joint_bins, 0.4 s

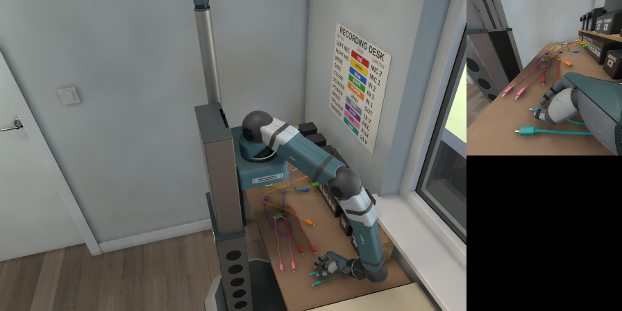R joints 53 99 61 77 -118, 203 -250 21, -74 10 -67, 13 99 0, 6, tips 15 32 124, 16 62 125, 7 44 74. Torso joints 804. Base. Camera -178 -996 1219, 11 79 -60, 97 -21 -9

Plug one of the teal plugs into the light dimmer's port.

128 134 121 130 128 21 128 128 128 128 128 128 128 128 128 128 128 128 128
